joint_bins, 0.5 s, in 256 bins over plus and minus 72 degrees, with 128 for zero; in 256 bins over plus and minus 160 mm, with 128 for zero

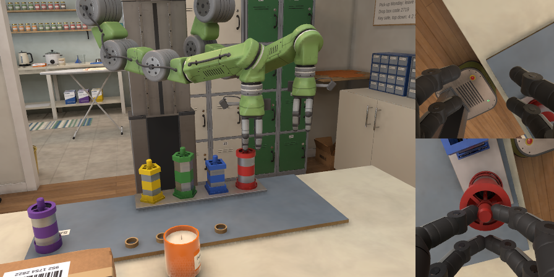R joints -46 26 41 35 134 128 17, 463 200 1011, 0 0 -100, -96 29 0, 9, tips 18 -12 146, 18 13 146, -18 6 146, -18 -6 146. L joints 30 -29 88 53 121 147 -121, 410 389 1041, 0 0 -100, 85 -53 0, 49, tips 19 32 147, 18 -33 147, -18 -32 147, -18 33 147. Torso joints 828. Base. Camera 1380 -141 1335, -93 21 -30, 23 97 -3

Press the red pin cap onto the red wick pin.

128 128 128 128 128 129 128 26 128 118 132 128 141 132 128 141 133 128 115 133 128 128 128 128 128 128 128 100 128 128 128 128 128 128 128 128 128 128 128 128 128 128 128 128
